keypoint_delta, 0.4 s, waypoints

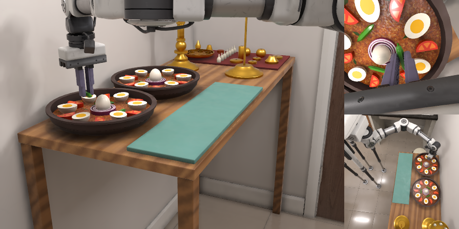R -231 314 1039, 1 100 0, -79 1 -61, 11. Base. Camera 411, -1 35 94, 100 2 0

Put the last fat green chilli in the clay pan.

R488534500498501494503500502 B500501500
